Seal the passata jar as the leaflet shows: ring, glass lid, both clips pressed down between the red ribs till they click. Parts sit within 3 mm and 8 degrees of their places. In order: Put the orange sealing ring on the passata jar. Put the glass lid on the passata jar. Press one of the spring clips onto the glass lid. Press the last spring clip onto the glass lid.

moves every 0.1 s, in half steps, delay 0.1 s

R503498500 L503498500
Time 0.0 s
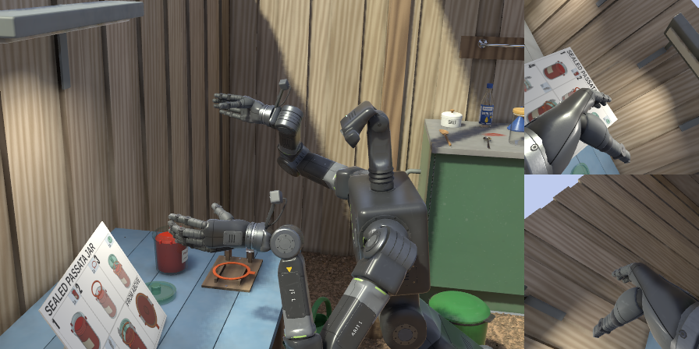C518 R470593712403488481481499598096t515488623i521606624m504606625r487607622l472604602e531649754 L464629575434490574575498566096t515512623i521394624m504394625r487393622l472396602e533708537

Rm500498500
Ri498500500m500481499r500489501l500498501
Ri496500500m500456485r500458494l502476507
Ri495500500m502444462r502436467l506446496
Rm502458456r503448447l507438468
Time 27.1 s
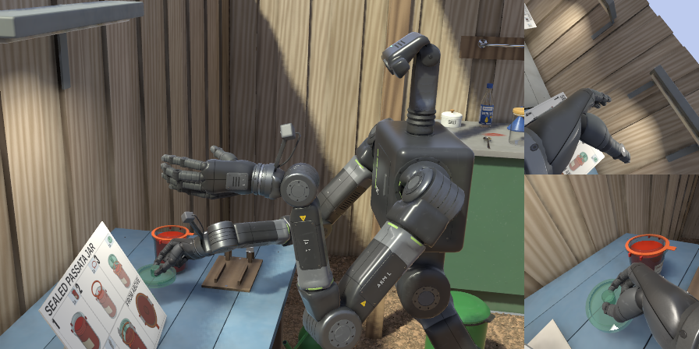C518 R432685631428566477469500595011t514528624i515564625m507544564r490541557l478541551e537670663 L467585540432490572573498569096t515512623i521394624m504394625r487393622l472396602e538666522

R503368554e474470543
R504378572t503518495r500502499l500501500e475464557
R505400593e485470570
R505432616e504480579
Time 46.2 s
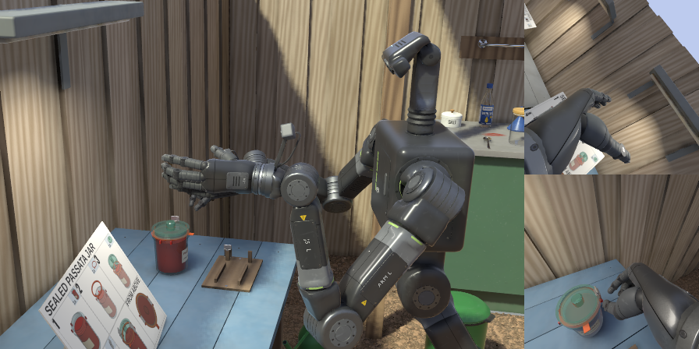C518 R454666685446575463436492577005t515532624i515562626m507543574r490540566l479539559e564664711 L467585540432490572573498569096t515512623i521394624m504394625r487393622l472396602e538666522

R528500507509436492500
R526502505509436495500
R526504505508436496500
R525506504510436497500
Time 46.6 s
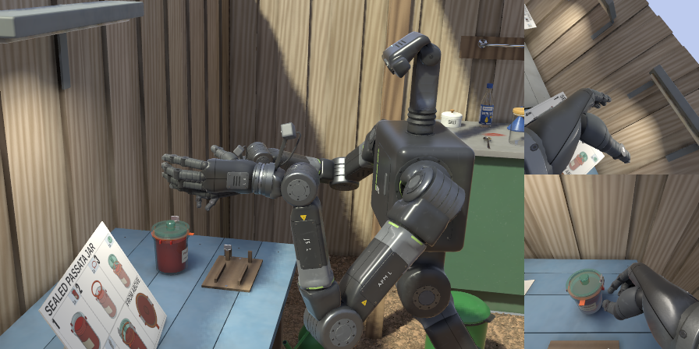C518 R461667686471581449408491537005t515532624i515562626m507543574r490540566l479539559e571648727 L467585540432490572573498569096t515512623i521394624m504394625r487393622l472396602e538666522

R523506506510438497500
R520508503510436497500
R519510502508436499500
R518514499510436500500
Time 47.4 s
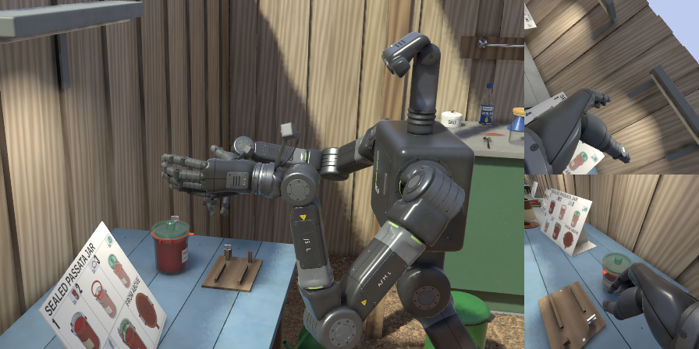C518 R470672687513588454410491458005t515532624i515562626m507543574r490540566l479539559e561645725 L467585540431490572573498569096t515512623i521394624m504394625r487393622l472396602e538666522

R514528496509434505500
R511532496508436506500
R509534495508438509500
R509532495507444508500
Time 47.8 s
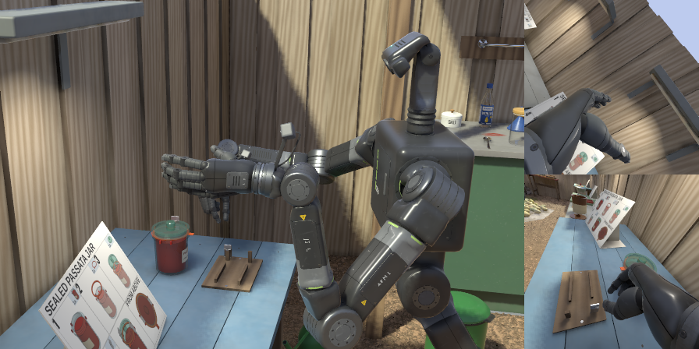C518 R473678687527591468437492423005t515532624i515562626m507543574r490540566l479539559e549645718 L467585540431490572573498569096t515512623i521394624m504394625r487393622l472396602e538666522

R508526496507450508500
R507520498505462507500
R505512497503474505500
R504506498502486501500
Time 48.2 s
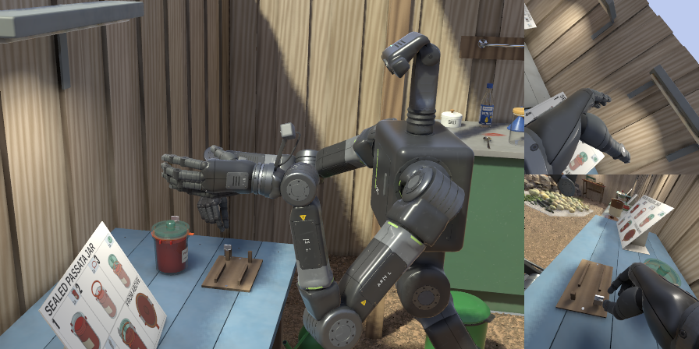C518 R474684687531593481467492406005t515532624i515562626m507543574r490540566l479539559e540644712 L467585540431490572573498569096t515512623i521394624m504394625r487393622l472396602e538666522

hold
hold
hold
hold
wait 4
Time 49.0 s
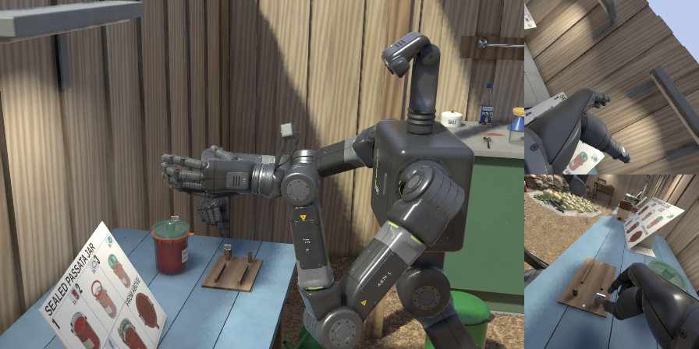C518 R474686687532593484472493404005t515532624i515562626m507543574r490540566l479539559e538643710 L467585540432490572573498569096t515512623i521394624m504394625r487393622l472396602e538666522

R502498497
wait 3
R508514483
R514530470502500501500
R516540467
R513538477
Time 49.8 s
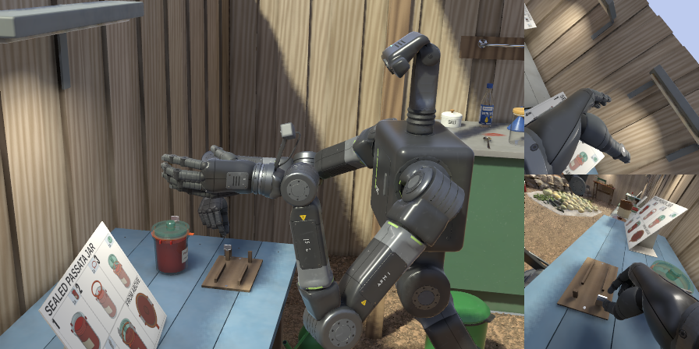C518 R476690684531594484473493404005t515532624i515562626m507543574r490540566l479539559e541647710 L467585540432490572573498569096t515512623i521394624m504394625r487393622l472396602e538666522

R508536486
R505530494
R502518497
hold
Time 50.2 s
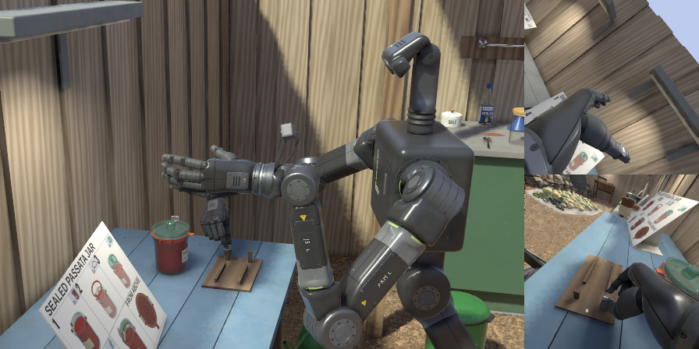C518 R477696681531594484472493404005t515532624i515562626m507543574r490540566l479539559e541649709 L467585540432490572573498569096t515512623i521394624m504394625r487393622l472396602e538666522

hold
Rt500503500i500496500
Rt500505500i501494500
Rt500505500i501494500
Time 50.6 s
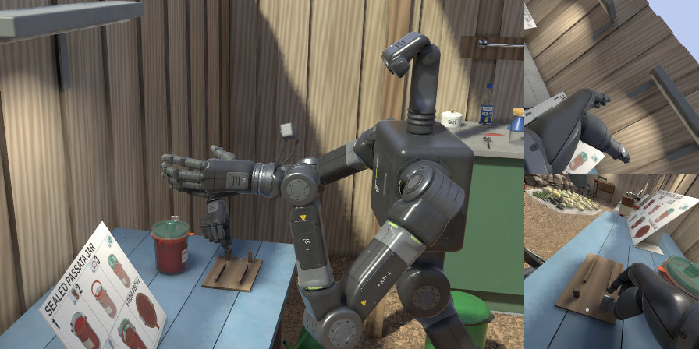C518 R477697681531594484472493404004t515533624i515561626m507543574r490540566l479539559e541650709 L467585540432490572573498569096t515512623i521394624m504394625r487393622l472396602e538666522

Rt500505500i501493500
Rt500505500i501494500
Rt500505500
Rt501504498i501495498
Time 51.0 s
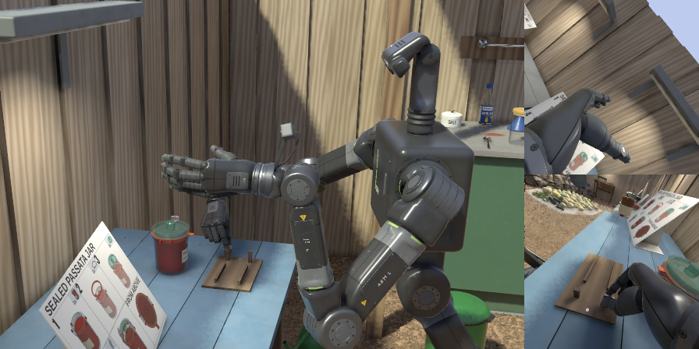C518 R477697681531594484472493404000t515538625i516554626m507543574r490540566l479539559e542650709 L467585540432490572573498569096t515512623i521394624m504394625r487393622l472396602e538666522

Rt501509497i501492497m500500497r500500497l500500498
Rt501513495i501489496
Rt501514495i501491496m500500497r500500497l501500497
Rt501513495i501492497m500500497r500500497
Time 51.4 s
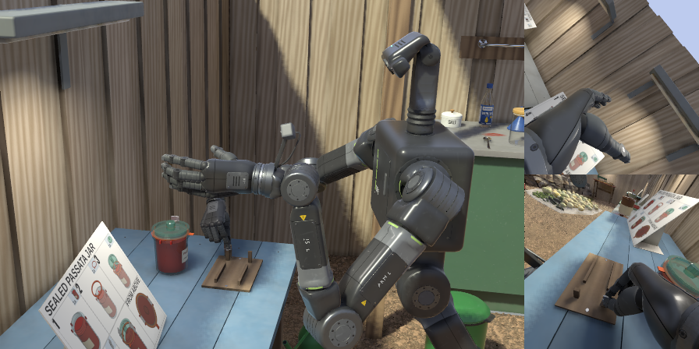C518 R477697681531594484472493404000t515537625i517550625m507543572r490540564l479539558e541650709 L467585540432490572573498569096t515512623i521394624m504394625r487393622l472396602e538666522

Rm500500497r500500497l501501498
Rm500500497r500500497l500500498
Ri501493497m500500497r500500497l500500498
R503482500
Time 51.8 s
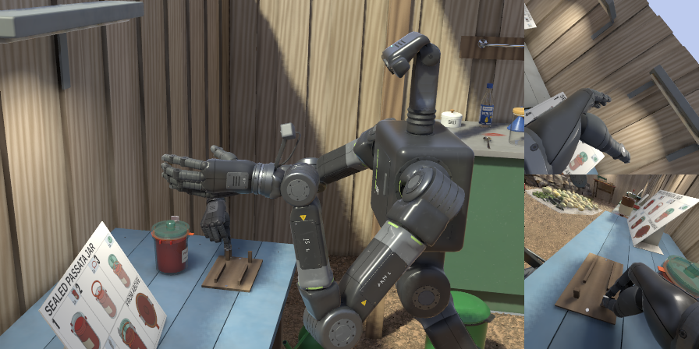C518 R477697681531594484472493404000t515536625i517550625m507543568r490540560l479539554e542650709 L467585540432490572573498569096t515512623i521394624m504394625r487393622l472396602e538666522

R501454498t502514496i501494497m500500497r500501497l500501498
R500426500500512500500
R497410500500532500500m500500497r500501498l500501498
R496406499500552500500
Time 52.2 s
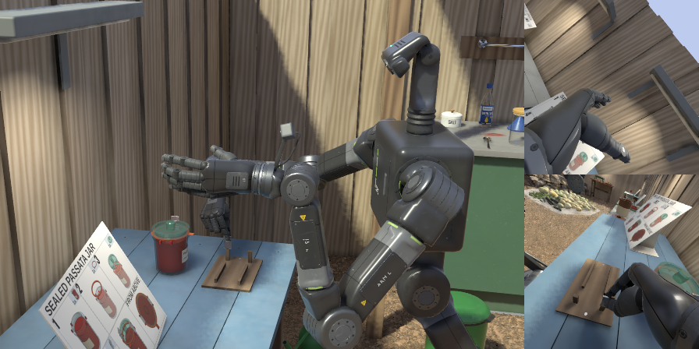C518 R477688681531594483468493406000t515536625i517550625m507543565r490541558l479540553e542648711 L467585540432490572573498569096t515512623i521394624m504394625r487393622l472396602e538666522

R495414496500560500500m500501498r500501499l500501499e556484549
R495424496500564500500
R494430495498566499500
R491436495497566500500m500501500r499501499
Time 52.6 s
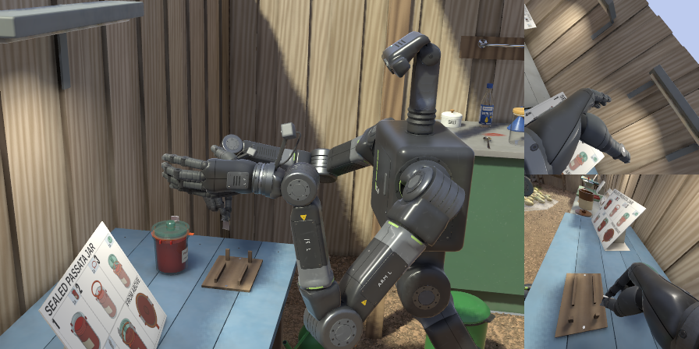C518 R475670680520594472429494430000t515536625i517550625m507544563r490542557l478541551e555644722 L467585540432490572573499569096t515512623i521394624m504394625r487393622l472396602e539666522

R488444493499564502500
R485452490500566500500
R482462488500566500500
R477470487500566500500
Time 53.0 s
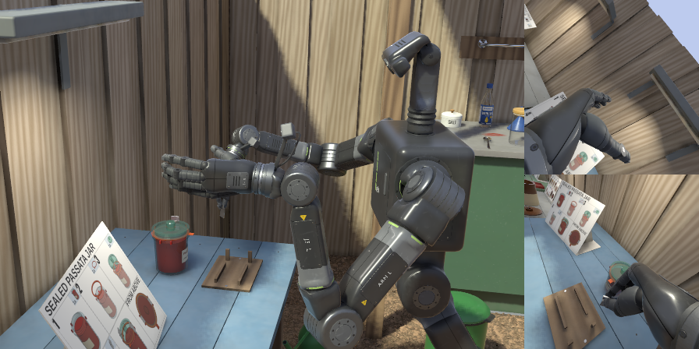C518 R471661679505594466406494467000t515536625i517550625m507545563r490543556l478542551e561641727 L467585540432490572573498569096t515512623i521394624m504394625r487393622l472396602e539666522

R476474486499566502500
R474478485499566502500
R472482483500566500500
R470486484500566500500
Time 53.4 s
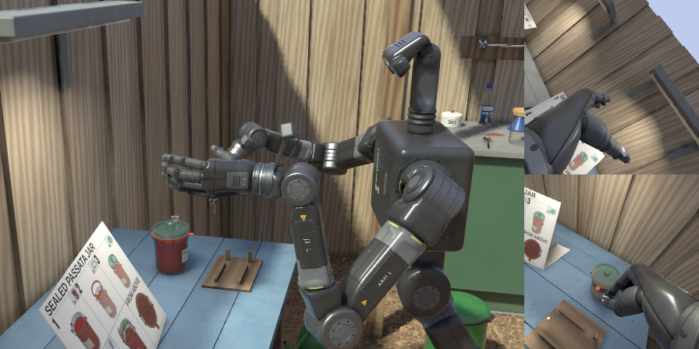C518 R466657677492594466400493505000t515536625i517550625m507545563r490543556l478542551e561641727 L467585540432490572573498569096t515512623i521394624m504394625r487393622l472396602e539666523

R468488482500564500500t503514495i501494497
R466492481500566500500
R466494481500566500500
R466496478500568500500
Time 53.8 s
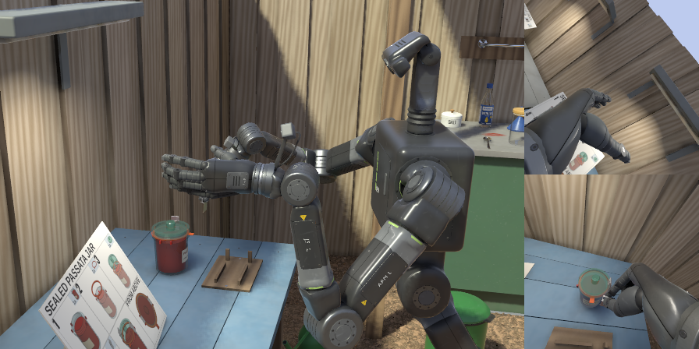C518 R459655674478594472412493547000t515537625i517550625m507545563r490543556l478542551e551645719 L467585540431490572573498569096t515512623i521394624m504394625r487393622l472396602e538666523

R466498478500566500500
R465500477501566498500
R463502479501566498500
R462502477501566498500
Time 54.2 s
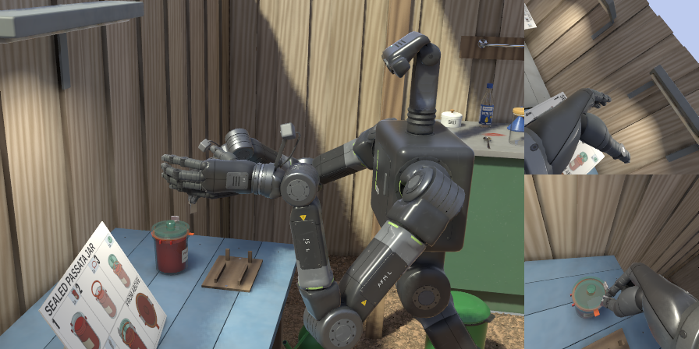C518 R451655670468594484441494580000t515537625i517550625m507545563r490543556l478542551e537649705 L467585540431490572573498569096t515512623i521394624m504394625r487393622l472396602e538666523

R461504479501566498500
R468502482503556500500e442480421
R475500483502542501500e456466452
R483500486502530501500e462426503
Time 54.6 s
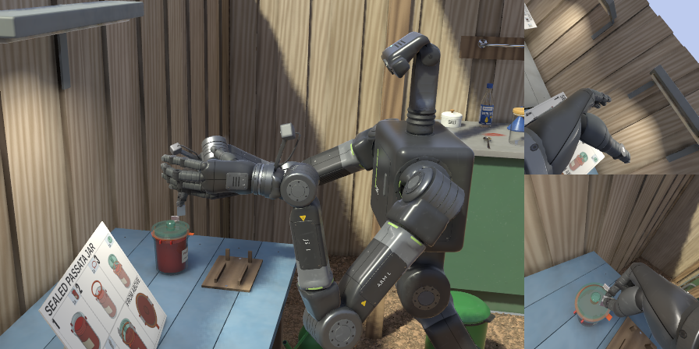C518 R444656667465594499478493597000t515537625i517550625m507545563r490543556l478542551e524647688 L467585540431490572573498569096t515512623i521394624m504394625r487393622l472396602e538666522

R487500494500526500500t503515495i501495498e465412515
R489502501498526499500e469424504
R485502496498528499500e471438479
R479502488498536499500e465434457
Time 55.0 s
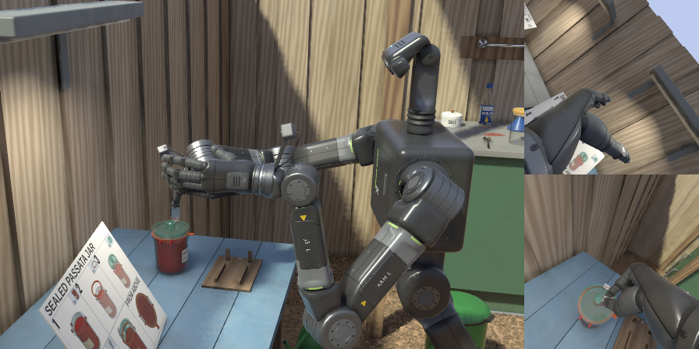C518 R441657666465594505496493600000t515537625i517550625m507545563r490543556l478542551e518633687 L467585540431490572573498569096t515512623i521394624m504394625r487393622l472396602e538666522

R474500487500540500500e464442439
R480498489500534500500e473460440
R488498493500522500500e485480455
Re493490479
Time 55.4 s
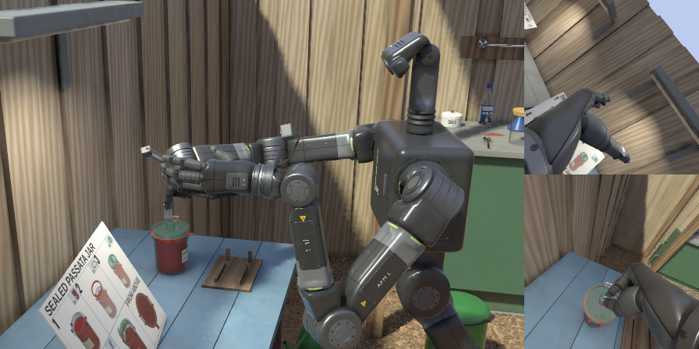C518 R436657663468594514521493597000t515537625i517550625m507545563r490543556l478542551e511622675 L467585540431490572573498569096t515512623i521394624m504394625r487393622l472396602e538666522

hold
R503496502499500502500
hold
hold
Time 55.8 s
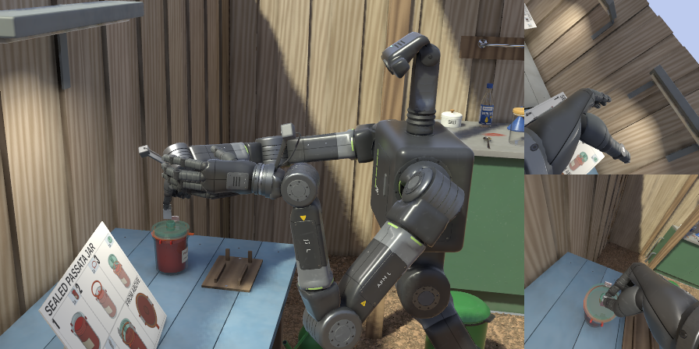C518 R436657663468594514522493597000t515537625i517550625m507545563r490543556l478542551e511622675 L467585540432490572573498569096t515512623i521394624m504394625r487393622l472396602e538666522

hold
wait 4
R503498502
R505498504
hold
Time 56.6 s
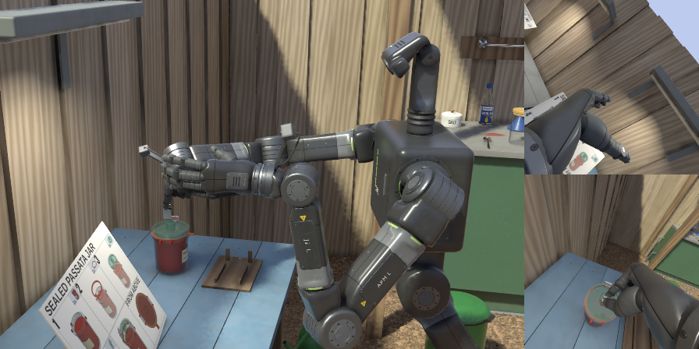C518 R436657663468594514522493597000t515537625i517550625m507545563r490543556l478542551e511622675 L467585540432490572573498569096t515512623i521394624m504394625r487393622l472396602e538666522

R503498502
R502498501
hold
R502504494497500500500
R498518480492502501500
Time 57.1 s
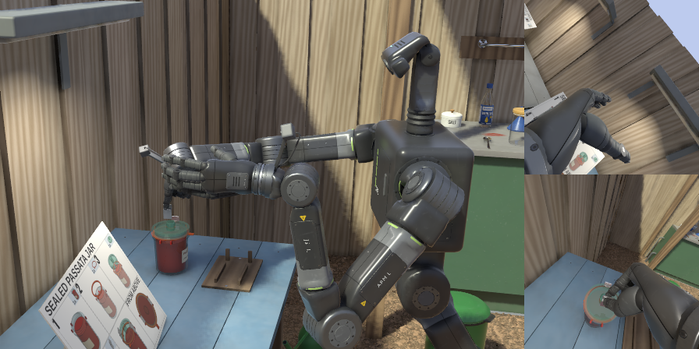C518 R436657664468594514522493597000t515537625i517550625m507545563r490543556l478542551e511622675 L467585540432490572573498569096t515512623i521394624m504394625r487393622l472396602e538666522

R496534469489502501500
R498546470489502501500
R501548480492502501500
R501544493
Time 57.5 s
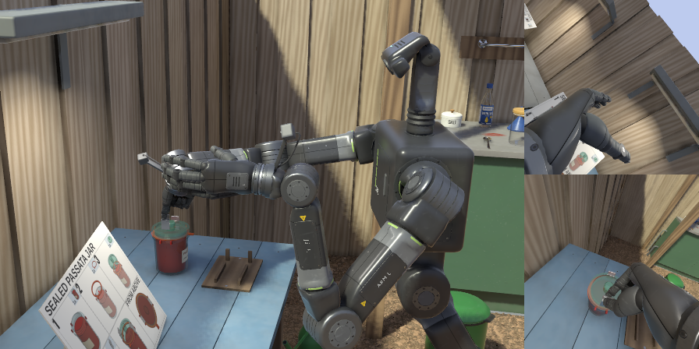C518 R435665658467594508523500597000t515537625i517550625m507545563r490543556l478542551e511624672 L467585540431490572573498569096t515512623i521394624m504394625r487393622l472396602e538666522

R500534500497502500500
R502522504
R503514505
R505508504
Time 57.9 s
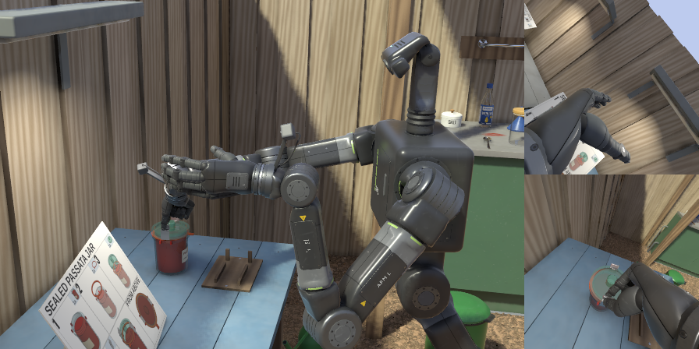C518 R435671658467594506525502597000t515537625i517550625m507545563r490543556l478542551e511628670 L467585540432490572573498569096t515512623i521394624m504394625r487393622l472396602e538666522

R503506502
R502506504
R503506505
R503504505
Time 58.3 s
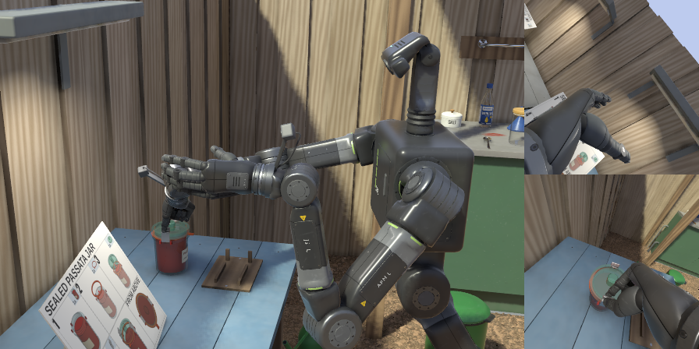C518 R435673658467594506525502597000t515537625i517550625m507545563r490543556l478542551e512629671 L467585540432490572573498569096t515512623i521394624m504394625r487393622l472396602e538666522

R503502502
hold
hold
hold
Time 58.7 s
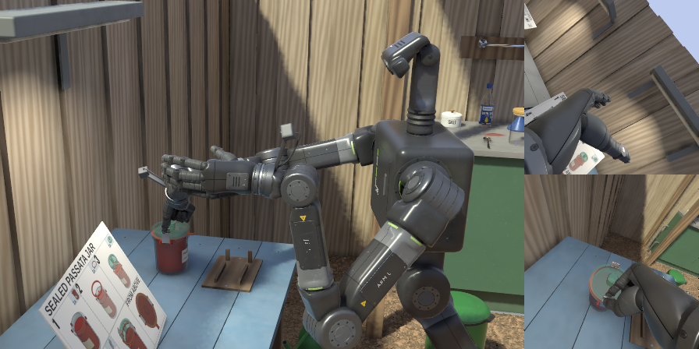C518 R435674658467594506525502597000t515537625i517550625m507545563r490543556l478542551e512630671 L467585540432490572573498569096t515512623i521394624m504394625r487393622l472396602e538666522

R502502501
R502506501
R502510501
R504512501
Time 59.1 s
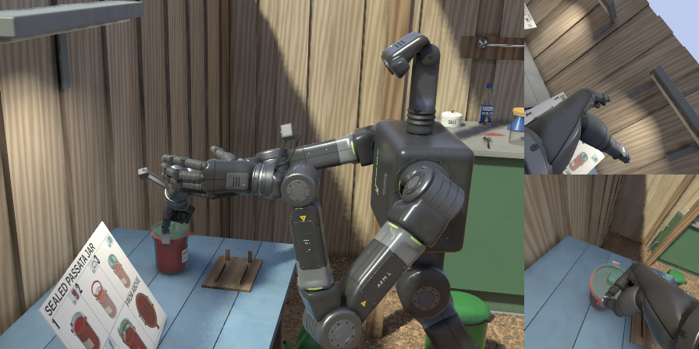C518 R435674658467594507525502597000t516537625i517550625m507545563r490543556l478542551e512630670 L467585540432490572573498569096t515512623i521394624m504394625r487393622l472396602e538666522

R504516501
R502520501
R502522501
R503522502
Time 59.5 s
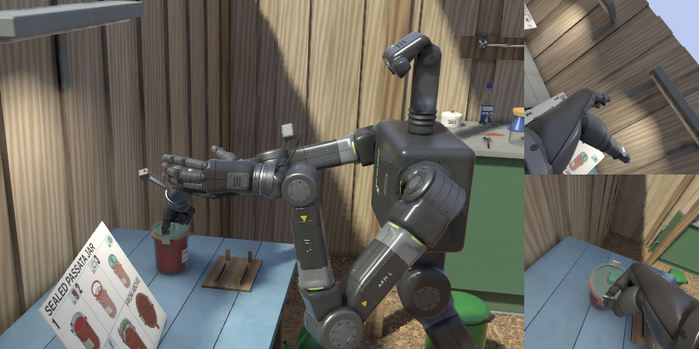C518 R435675658466594507525502597000t516537624i517551625m507545563r490543556l478542551e512630670 L468585540432490572573498569096t515512623i521394624m504394625r487393622l472396602e538666522

R503522502
Rt500512496i502490496
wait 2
R500510503
R500498503t499510497i500493497
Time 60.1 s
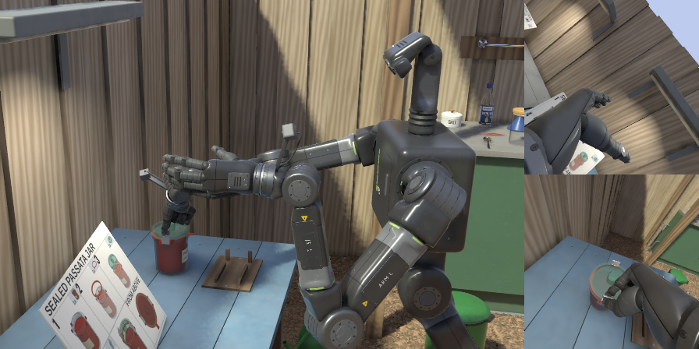C518 R435675658466594507525502597000t517537625i518550625m507545563r490543556l478542551e512631670 L468585540432490572573498569096t515512623i521394624m504394625r487393622l472396602e538666522

R502498501t500503499i500498499
R502498501t501500500i500501500
Rt501499500i501502501
Rt501499500i500503501
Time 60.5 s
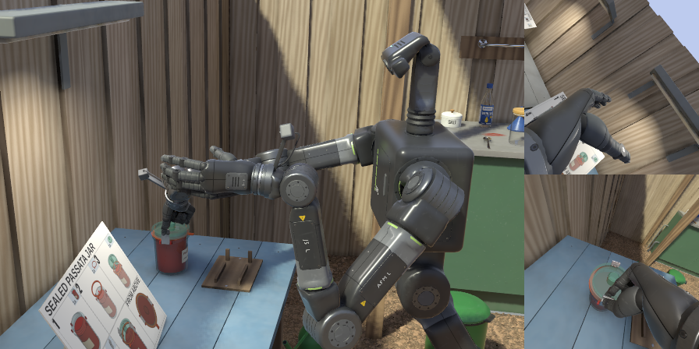C518 R435675658467594507525502597000t516535625i518550625m507545563r490543556l478542551e512630670 L467585540432490572573498569096t515512623i521394624m504394625r487393622l472396602e538666522

Rt501498500i500503501
Rt500495500i499507501m500499502r500499501l500499501
Rt499492499i498513499m500499505r501497503l500499504
Rt498495500i497515499m500498507r500498506l500499503
